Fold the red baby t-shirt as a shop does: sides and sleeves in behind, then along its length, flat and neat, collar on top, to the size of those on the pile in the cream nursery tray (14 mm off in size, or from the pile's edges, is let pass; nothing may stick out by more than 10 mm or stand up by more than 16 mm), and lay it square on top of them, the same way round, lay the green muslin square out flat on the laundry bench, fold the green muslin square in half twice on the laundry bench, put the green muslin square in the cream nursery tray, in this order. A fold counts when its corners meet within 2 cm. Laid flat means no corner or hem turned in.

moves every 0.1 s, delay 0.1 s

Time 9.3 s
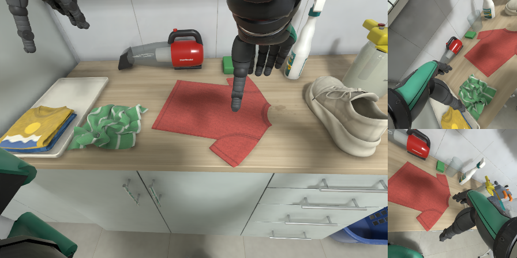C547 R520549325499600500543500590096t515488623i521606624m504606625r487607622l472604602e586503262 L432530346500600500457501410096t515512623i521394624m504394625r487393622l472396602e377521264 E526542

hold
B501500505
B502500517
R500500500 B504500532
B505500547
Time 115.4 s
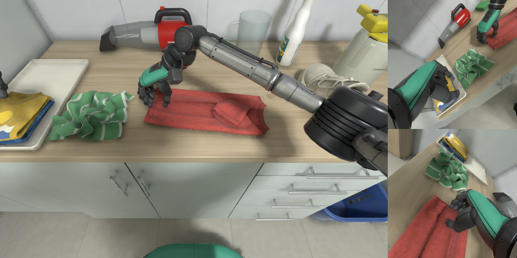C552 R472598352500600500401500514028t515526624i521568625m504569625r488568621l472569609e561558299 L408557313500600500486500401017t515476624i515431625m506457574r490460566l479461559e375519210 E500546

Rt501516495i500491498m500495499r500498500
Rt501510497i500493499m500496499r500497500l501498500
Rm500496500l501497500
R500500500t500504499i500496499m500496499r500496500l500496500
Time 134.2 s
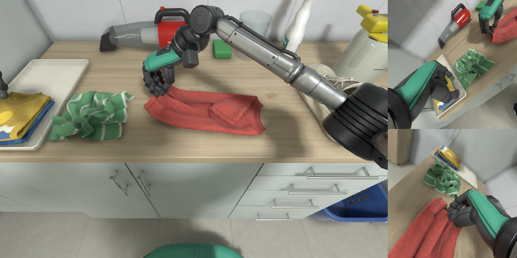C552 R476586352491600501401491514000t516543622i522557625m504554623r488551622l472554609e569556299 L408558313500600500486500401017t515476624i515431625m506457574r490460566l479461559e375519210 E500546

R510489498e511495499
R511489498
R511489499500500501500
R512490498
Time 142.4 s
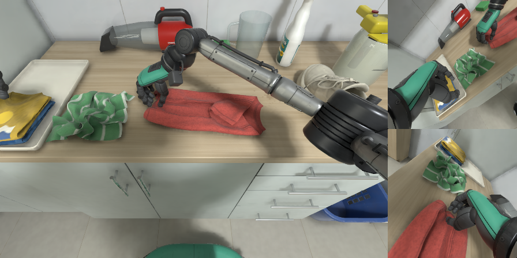C552 R470598353495600501401495514017t515530624i521562625m504562625r488563622l472565609e561559299 L408558313500600500486500401017t515476624i515431625m506457574r490460566l479461559e375519210 E500546

R498499500
R498499501t500495500i500505500m500505500r500505500l500505500
R498500501l500503500
hold
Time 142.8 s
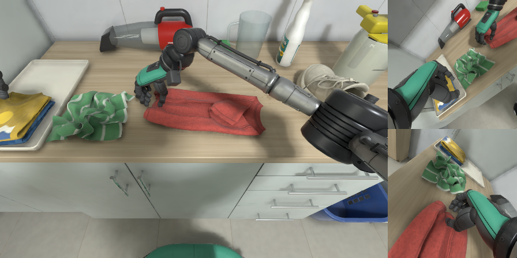C552 R469598353495600501401495514026t515526624i521568625m504568625r488568622l473570609e560559299 L408558313500600500486500401017t515476624i515431625m506457574r490460566l479461559e375519210 E500546

hold
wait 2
R500497499
R500495499
R500493500
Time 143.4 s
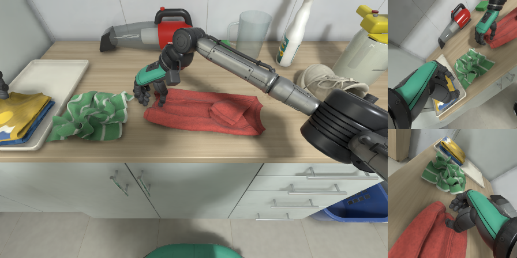C552 R468597353495600501401495514029t515525624i521569625m504569625r488570622l473571609e560559299 L408558313500600500486500401017t515476624i515431625m506457574r490460566l479461559e375519210 E500546

R500492500
R500492500
R500491500499500500500e501493503
R502490501499502499500
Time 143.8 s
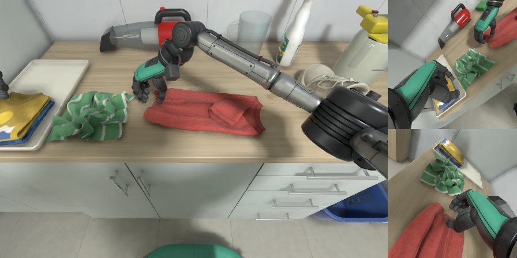C552 R468594353495600501401495514029t515525624i521569625m504569625r488570622l473571609e560557300 L408558313500600500486500401017t515476624i515431625m506457574r490460566l479461559e375519210 E500546

R504490503500504499500
R508489506500505499500
R513489509499505498500
R517488511499505498500
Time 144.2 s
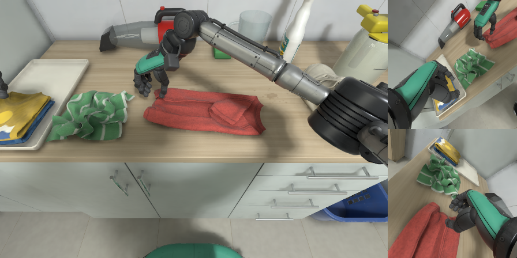C552 R471589355497600501402496520029t515525624i521569625m504569625r488570622l473571609e562554301 L408557313500600500486500401017t515476624i515431625m506457574r490460566l479461559e375519210 E500546

R519489513500505499500
R520490513500505499500
R520491513500505498500
R519492513500504498500
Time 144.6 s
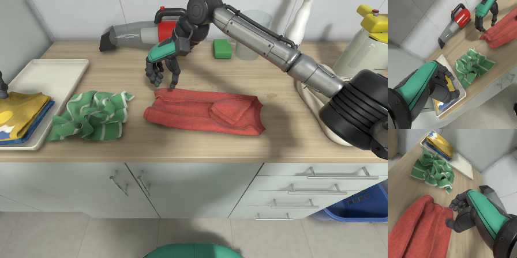C552 R479585360499600500404499527029t515525624i521569625m504569625r488570622l473571609e565552301 L408557313500600500486500401017t515476624i515431625m506457574r490460566l479461559e375519210 E500546

R516493511500503499500
R509496506
hold
hold
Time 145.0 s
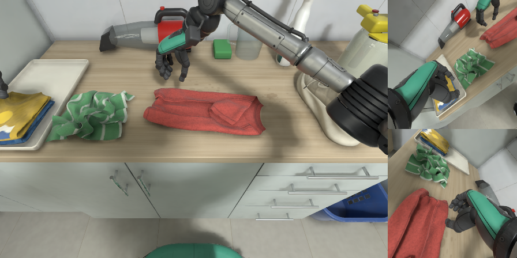C552 R485582364500600500405500531029t515525624i521569625m504569625r488570622l473571609e567550301 L408557313500600500486500401017t515476624i515431625m506457574r490460566l479461559e375519210 E500546

hold
R498501500500499500500 L504501502500503500500
R495502500500497500500 L508503505501506501500
R494503501500496501500 L510505507501507501500
R493503501500496501500 L511505508501508501500
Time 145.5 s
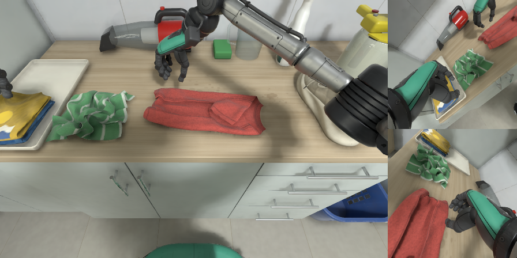C552 R484583364500600500404500529029t515525624i521569625m504569625r488570622l473571609e566550301 L410558314499600500482500402017t515476624i515431625m506457574r490460566l479461559e374520212 E500546

R493504501500495501500 L512505508501509501500
R492504501500495501500 L513505508501509501500
R492505501500495501500 L514506509501509501500
R491505501500494501500i500499500 L514506509501510501500
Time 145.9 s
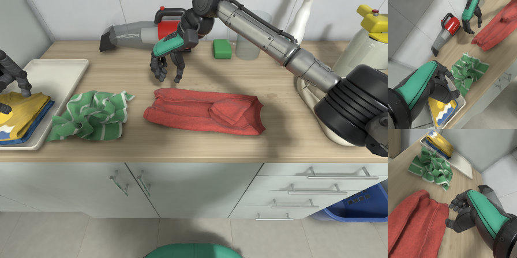C552 R481585365498600500402498522029t515525624i521569625m504569625r488570622l473571609e562550302 L415561318497600502469501405017t515476624i515431625m506457574r490460566l479461559e373521218 E500546

R491505501500494501500 L515506509501511501500
R491504501501494501500 L516507509502512501500t500499500i499501500
R492504501501494500500t500501500 L516507509502512501500
R492504501500494500500 L516507510502512501500
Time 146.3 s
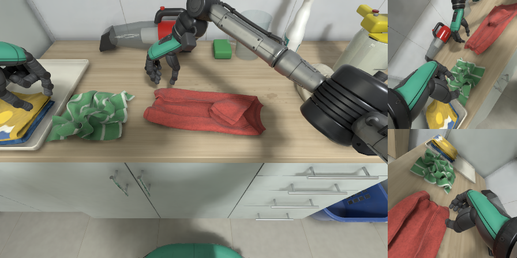C552 R477587365497600500401497513029t515524624i521568625m504569625r488570622l473571609e557550302 L421564322496600504454502411016t515475624i515431626m506457574r490460566l479461559e372524225 E500546

R492504501500495501500 L516508510502513502500
R493504501500496501500 L517508509501513502500
R494503501500496501500 L517508509501513501500
R495502501500497500500 L518508509502513501500
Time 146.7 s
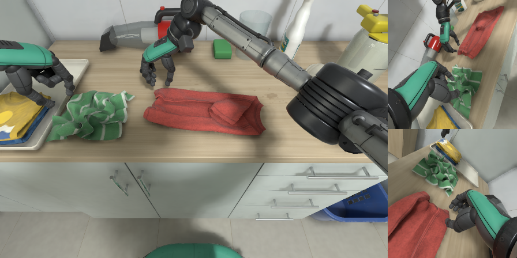C552 R473589365496600500400496505028t515525624i521568625m504569625r488570622l473571609e551549302 L428567326494600507438502422015t515475624i515432626m506457574r490460566l479461559e371528234 E500546

R498501500500498500500 L517508509502514502500
L517509508502514502500t500499500i500501500
L517509508502514501500
L517508508502514501500
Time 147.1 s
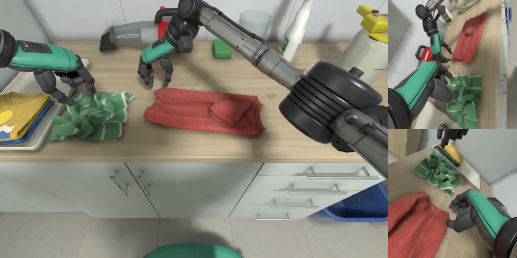C552 R472590366496600500400496501028t515525624i521568625m504569625r488570622l473571609e548549302 L436571331494599510423502437015t515475624i515432626m506457574r490460566l479461559e372533243 E500546

L517508507502514502500
L517509507502514502500
L516509507501514501500
L516509506501514501500
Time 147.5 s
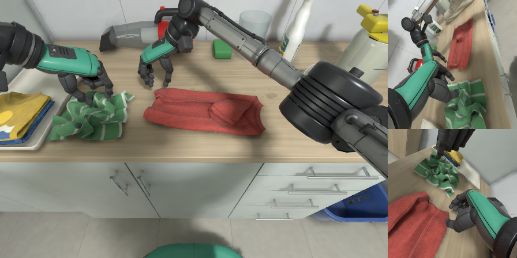C552 R472590366496600500400496501028t515525624i521568625m504569625r488570622l473571609e548549302 L443575334494599514411501455014t515474624i515432626m506457574r490460566l479461559e374538252 E500546

L516509505502514501500
L515508505502514501500
L515508504502513501500e507506514
L515508504502513500500e507504513
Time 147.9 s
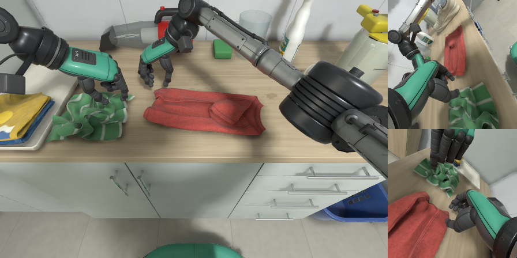C552 R472590366496600500400496501028t515525624i521568625m504569625r488570622l473571609e548549302 L450579337495598517403500475014t515474624i515432626m506457574r490460566l479461559e378543260 E500546

L513508504502513500500
L513508504502512500500
L512508503502512500500
L512507503502512499500
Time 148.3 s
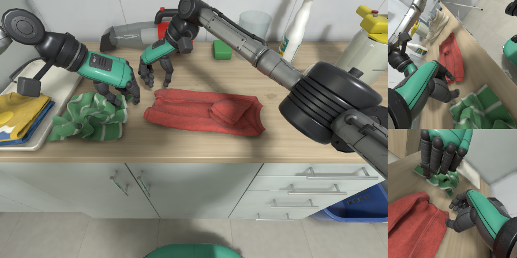C552 R472590366496600500400496501028t515525624i521568625m504569625r488570622l473571609e548549302 L456583339499598521400500494014t515474624i515432626m506457574r490460566l479461559e382546266 E500546

L511507503502511499500
L511507502502510500500
L510507502501510500500
L509506501501510500500
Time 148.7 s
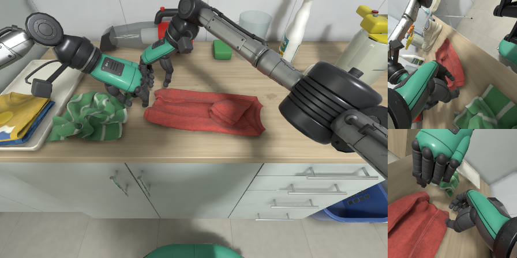C552 R472590366496600500400496501028t515525624i521568625m504569625r488570622l473571609e548549302 L461586341503597523401500512014t515474624i515432626m506457574r490460566l479461559e385549271 E500546

L508505501501509500500
L508505501502508500500
L508505501501507500500
L506504500501506500500
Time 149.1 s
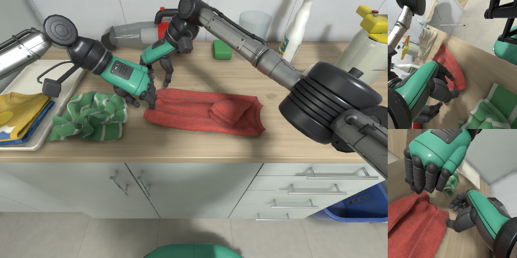C552 R472590366496600500400496501028t515525624i521568625m504569625r488570622l473571609e548549302 L465589341507597525403500525014t515474624i515432626m506457574r490460566l479461559e388551274 E500546

hold
L501500500
hold
hold
R500502500 L500502500
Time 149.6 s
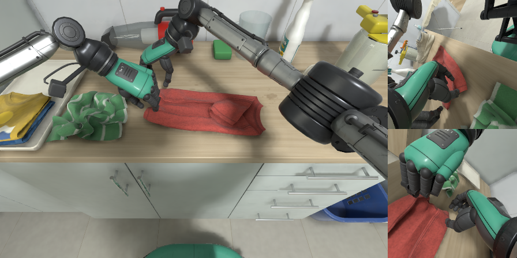C552 R472590366496600500400496501028t515525624i521568625m504569625r488570622l473571609e548549302 L467590341508597525405500531014t515474624i515432626m506457574r490460566l479461559e390552276 E500546

R501505500 L500505500
R501507500 L501507499
R502508500 L502508499
R502509500 L502508499
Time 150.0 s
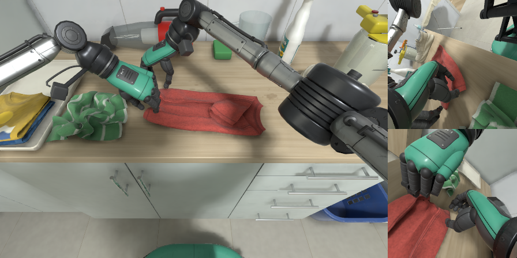C552 R472592366496600500400496501028t515525624i521568625m504569625r488570622l473571609e548550302 L467592341508597525405500530014t515474624i515432626m506457574r490460566l479461559e390552276 E500546

R502509500 L501509499
R501508500 L501509499
R501508500 L501508499
R501507500 L501507499
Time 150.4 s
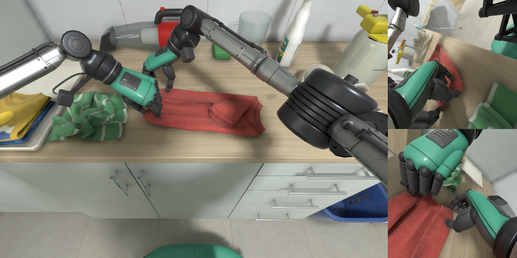C552 R473596366496600500400496501028t515525624i521568625m504569625r488570622l473571609e548551301 L468596341508597525405500530014t515474624i515432626m506457574r490460566l479461559e390554275 E500546

R501506499 L501506499
R501503499
Rt500499500 Li500501500
hold
